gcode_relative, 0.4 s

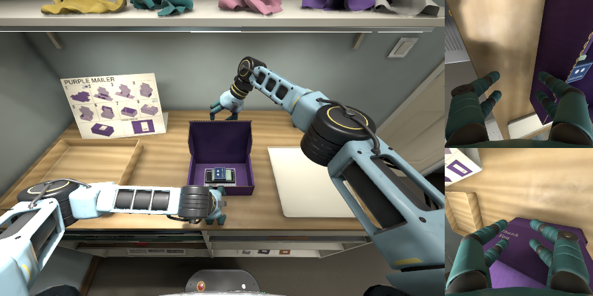R 625 13 204, -1 47 -88, 1 -88 -47, 34, tips 18 -25 131, 19 26 131, -19 26 131, -19 -26 131. L 354 14 51, 33 -23 -92, 94 0 34, 59, tips 18 38 131, 19 -38 131, -19 -38 131, -19 38 131. Base. Head 0 49. Camera 133 1 611, 66 0 -75, 0 -100 0

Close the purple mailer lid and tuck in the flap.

T1 G91 G1 X-40.6 Y9.5 Z-3.7 A0.1 B-2.0 C-0.5 S34.4
T2 G91 G1 X4.7 Y-1.0 Z0.5 A0.0 B0.0 C0.0 S59.7
